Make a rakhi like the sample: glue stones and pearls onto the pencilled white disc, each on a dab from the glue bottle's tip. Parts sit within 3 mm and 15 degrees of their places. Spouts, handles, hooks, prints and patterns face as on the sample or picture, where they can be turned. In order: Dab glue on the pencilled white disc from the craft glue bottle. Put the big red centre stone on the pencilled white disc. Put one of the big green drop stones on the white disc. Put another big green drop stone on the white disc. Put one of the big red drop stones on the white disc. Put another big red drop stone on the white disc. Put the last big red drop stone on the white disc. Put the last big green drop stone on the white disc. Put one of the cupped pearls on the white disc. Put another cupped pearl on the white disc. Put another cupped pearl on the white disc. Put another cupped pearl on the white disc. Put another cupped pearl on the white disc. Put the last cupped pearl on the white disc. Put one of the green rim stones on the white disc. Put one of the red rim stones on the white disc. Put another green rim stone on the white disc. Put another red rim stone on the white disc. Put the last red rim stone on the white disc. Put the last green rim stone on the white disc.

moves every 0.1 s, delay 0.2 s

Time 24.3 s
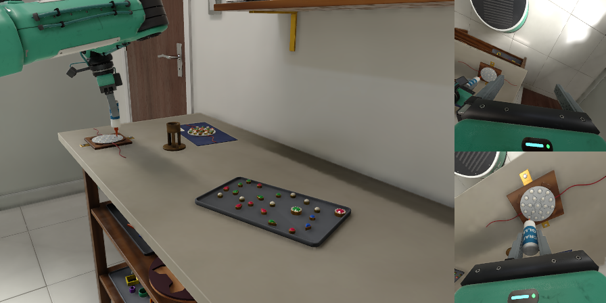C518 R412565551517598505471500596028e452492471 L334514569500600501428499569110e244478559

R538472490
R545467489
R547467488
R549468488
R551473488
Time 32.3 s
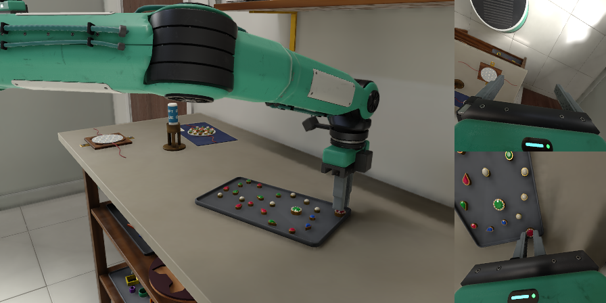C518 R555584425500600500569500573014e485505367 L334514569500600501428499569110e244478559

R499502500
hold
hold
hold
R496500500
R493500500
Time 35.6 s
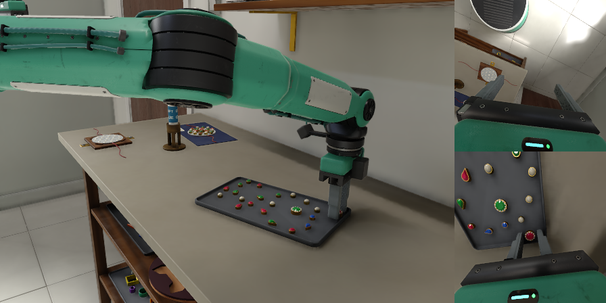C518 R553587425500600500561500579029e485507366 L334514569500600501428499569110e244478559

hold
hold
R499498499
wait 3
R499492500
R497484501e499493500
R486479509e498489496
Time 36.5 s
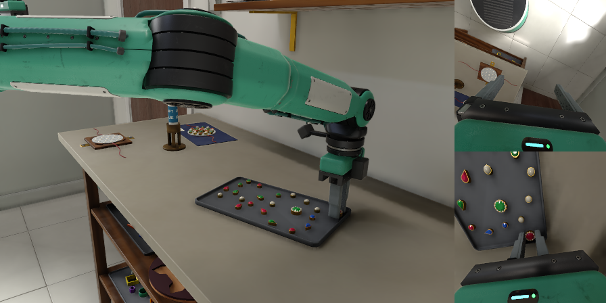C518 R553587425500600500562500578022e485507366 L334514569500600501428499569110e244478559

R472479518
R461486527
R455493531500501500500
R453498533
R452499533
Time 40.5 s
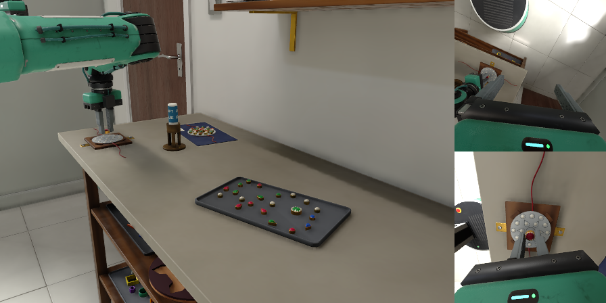C518 R402581556500600500568500573022e446505477 L334514569500600501428499569110e244478559

hold
hold
hold
R500499498
hold
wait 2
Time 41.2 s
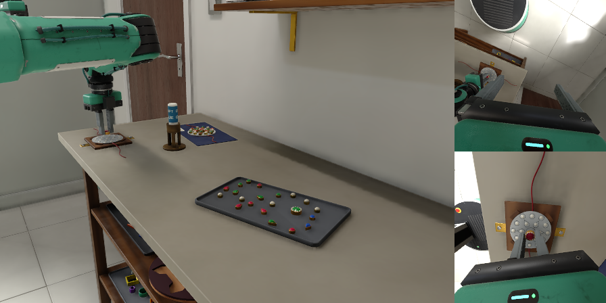C518 R402582556500600501568500573022e446506477 L334514569500600501428499569110e244478559

R500499498
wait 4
R501504499
R501508499
R501509499
R500506499
R500503499
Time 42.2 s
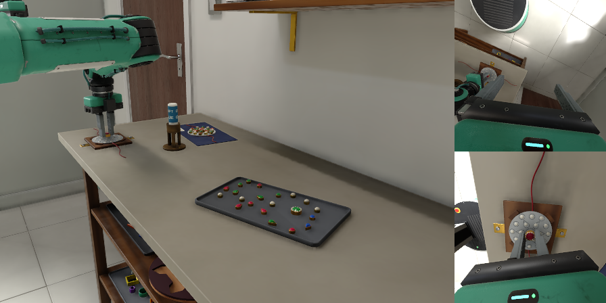C518 R402584556500600501568500574022e447507477 L334514569500600501428499569110e244478559

R500501499500500500510
R500500499500500500503
hold
hold
hold
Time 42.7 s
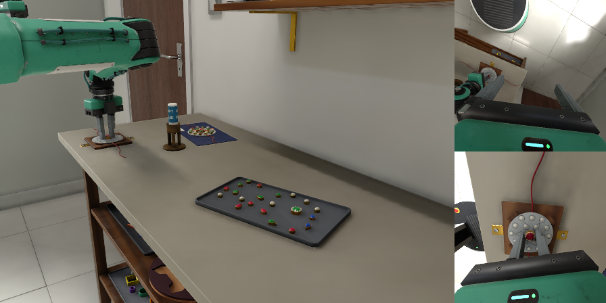C518 R402586556500600500568500574024e446508477 L334514569500600501428499569110e244478559

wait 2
R501491498
R504484495
R515482482
R526485468
R536491459500501500500
R538497455500501500493
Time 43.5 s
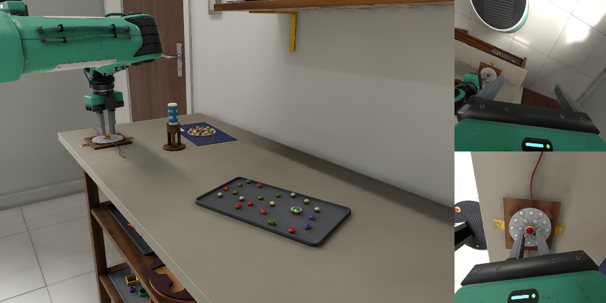C518 R403582555500600500568500574025e450505474 L334514569500600501428499569110e244478559

R539500454
R539499454499501500500
R539499453e532493457
R539500454e530493454
R539500454500501501500e527496453
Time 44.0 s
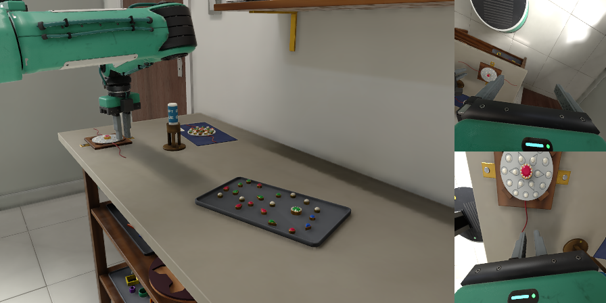C518 R423579531500600501569499573018e470501454 L334514569500600501428499569110e244478559

R538500454
R539499454499501500500
R539500454
R539499455500501500500
R539500454500501500500e513499445
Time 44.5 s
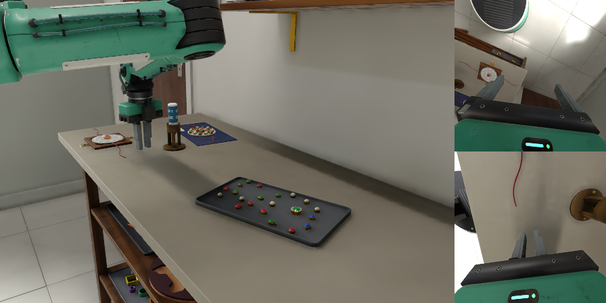C518 R443579507500600501570500572018e483498427 L334514569500600501428499569110e244478559

R539500454e509499447
R538500455e506498446
R538500455500501500500
R538500455
R539499455499501500500
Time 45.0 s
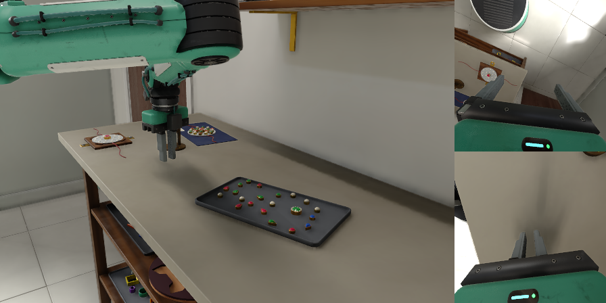C518 R463580484500600501570499571018e489498398 L334514569500600501428499569110e243478559

R538500455499501500500
R538500455e492502452
R538500455500501500500e490502455
R539499455
R539500455
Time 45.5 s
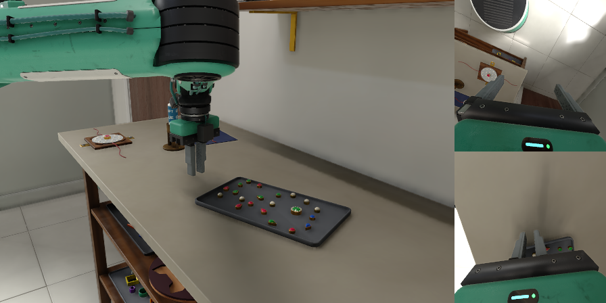C518 R482580460500600501572500570018e486500370 L334514569500600501428499569110e244478559

R538501455500501499500
R538500455
R538499455499501500500
R538499456499501500500
R535501459
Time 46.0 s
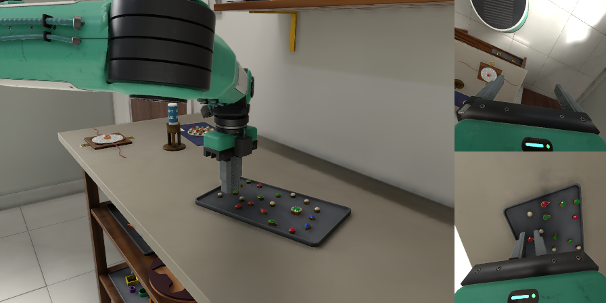C518 R502580436500600501573499569018e478503349 L334514569500600501428499569110e243477560

R531504464500501499500
R521507475
R512509485
R504506494
hold
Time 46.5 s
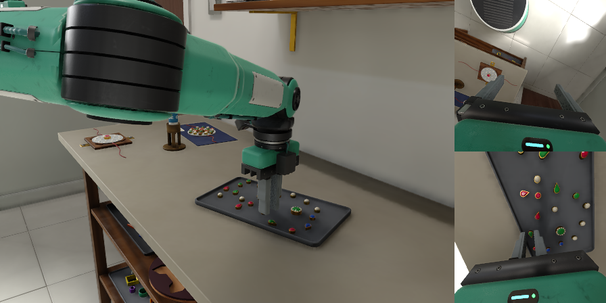C518 R518582417500600501574500568018e472505339 L334514569500600501428499569110e243477560

hold
hold
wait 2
R499499501
hold
hold
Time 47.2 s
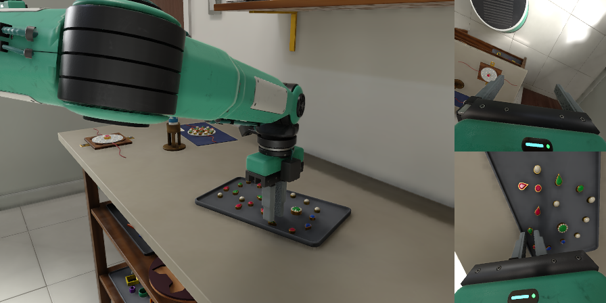C518 R520584415500600500574500568018e472505339 L334514569500600501428499569110e244477560

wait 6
R498500501500501500492
R498502501
R498504501500500500500
R499505500
R499504500
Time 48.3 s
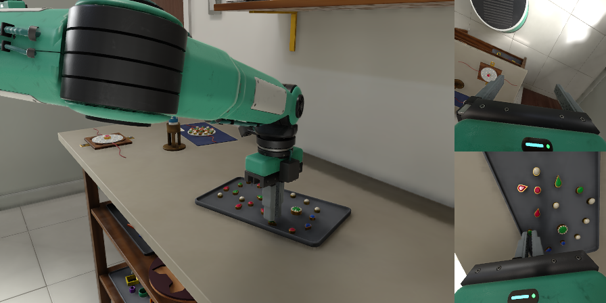C518 R519584416500600500574500567009e472505339 L334514569500600501428499569110e243477560

R499502500
hold
hold
R501501501
R503501502
R504501503
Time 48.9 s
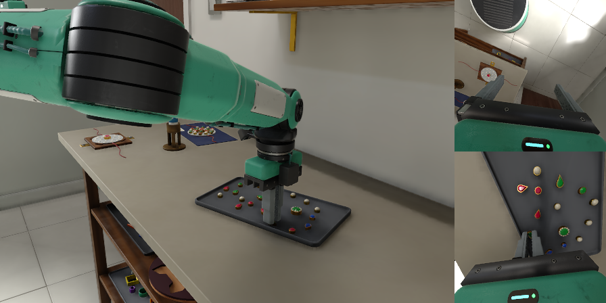C518 R519586416500600500574500567009e473505340 L334514569500600501428499569110e244477560

R504500503
R503500502
R501498501
R501495500
R500492500500500500509
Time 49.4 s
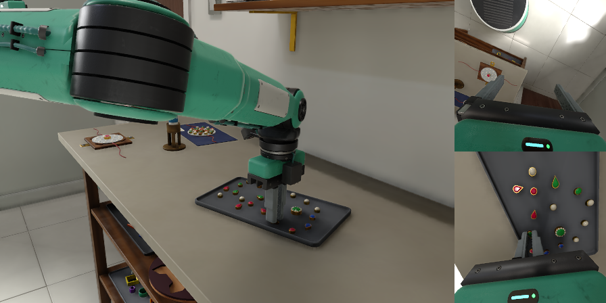C518 R521586417500600500574500567009e474505341 L334514569500600501428499569110e244477560

R499491498
R499492498
hold
hold
hold
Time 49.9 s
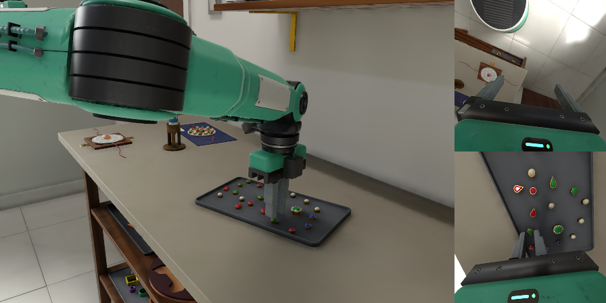C518 R521583417500600500574500567018e473505341 L334514569500600501428499569110e243477560

R499499499
hold
hold
R499499499
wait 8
R499504500500498500500
R499508500500497500500
R500510499500497500500
R500507499
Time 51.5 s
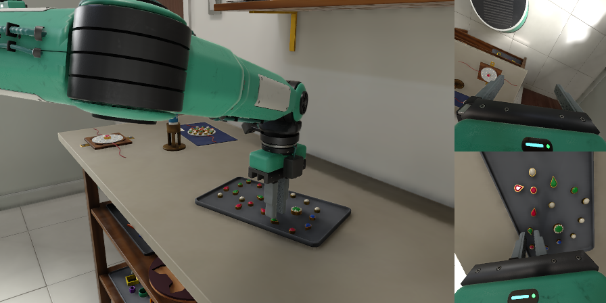C518 R521584417500600500573500568018e473505341 L334514569500600501428499569110e243477560

R499504500
R499501500500500500492
R499500500500501500500
R499499499500502500500
hold
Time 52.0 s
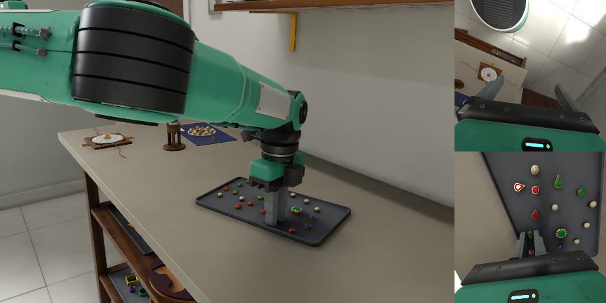C518 R521587417500600500572500570016e474506341 L334514569500600501428499569110e243477560

R499499500501501499497
R499499500501500499507
R499499499500500500500
hold
R500499500
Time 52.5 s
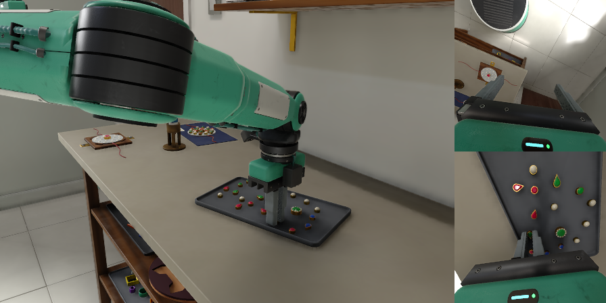C518 R521587417500600501573499568011e474506341 L334514569500600501428499569110e243477560

hold
hold
hold
R499492499
R497484502
R488479512500501500500
